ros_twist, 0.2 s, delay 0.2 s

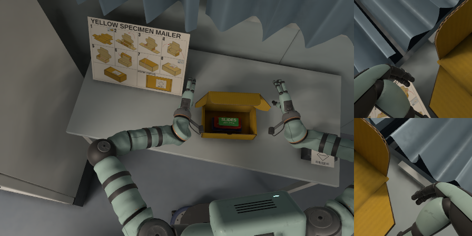R 580 -257 978, 74 11 -67, 67 0 74, 73, tips 12 -4 105, 18 82 105, 3 82 105. L 609 71 979, 70 -24 -67, -67 12 -74, 73, tips 13 4 104, 18 -82 105, 3 -83 105. Base. Camera 94 168 2070, 35 -3 -94, -7 -100 0

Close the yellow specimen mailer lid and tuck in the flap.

right_twist: {linear: {x: -0.031, y: 0.043, z: 0.001}, angular: {x: -0.01, y: -0.01, z: -0.04}}
right_gripper: {position: 0.073}
right_thumb: {thumb_x: 0.000, thumb_y: 0.000, thumb_z: 0.000}
right_index: {index_x: 0.000, index_y: 0.000, index_z: 0.000}
right_middle: {middle_x: 0.000, middle_y: 0.000, middle_z: 0.000}
left_twist: {linear: {x: -0.013, y: -0.037, z: -0.002}, angular: {x: 0.02, y: -0.04, z: -0.08}}
left_gripper: {position: 0.074}
left_thumb: {thumb_x: 0.000, thumb_y: 0.000, thumb_z: 0.000}
left_index: {index_x: 0.000, index_y: 0.000, index_z: 0.000}
left_middle: {middle_x: 0.000, middle_y: 0.000, middle_z: 0.000}
cmd_vel: {linear: {x: 0.000, y: 0.000}, angular: {z: 0.00}}
